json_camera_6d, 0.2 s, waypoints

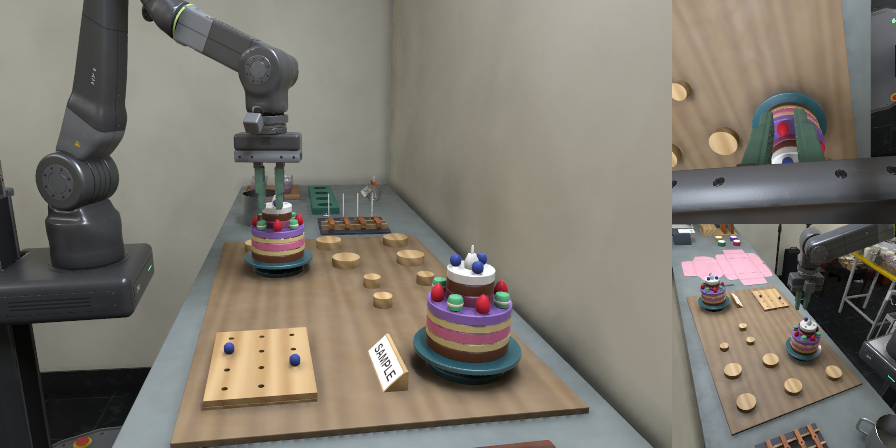R -116 -39 916, 0 97 26, -100 -1 5, 19. Base. Camera 357, 0 -97 -25
{"arm": {"position": [-0.116, -0.039, 0.916], "rotation": [-0.049, 0.258, -0.965, -0.999, -0.012, 0.047], "gripper": 0.019}, "base": [0.000, 0.000, 0.000]}

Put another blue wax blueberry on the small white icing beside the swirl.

{"arm": {"position": [-0.120, -0.012, 0.871], "rotation": [-0.205, 0.252, -0.946, -0.979, -0.051, 0.198], "gripper": 0.019}, "base": [0.000, 0.000, 0.000]}
